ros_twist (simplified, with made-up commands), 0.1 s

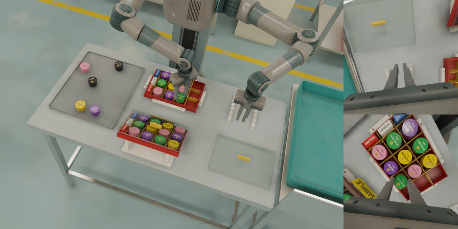R 542 129 55, 0 0 -100, -73 68 0, 46. L 596 447 102, 0 0 -100, 2 -100 0, 17. Base. Camera 1521 318 1277, -57 -13 -81, -33 94 8

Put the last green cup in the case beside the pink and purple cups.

right_twist: {linear: {x: 0.001, y: -0.006, z: -0.022}, angular: {x: 0.00, y: 0.00, z: 0.00}}
right_gripper: {position: 0.044}
left_twist: {linear: {x: 0.000, y: 0.000, z: 0.000}, angular: {x: 0.00, y: 0.00, z: 0.00}}
left_gripper: {position: 0.017}
cmd_vel: {linear: {x: 0.000, y: 0.000}, angular: {z: 0.00}}
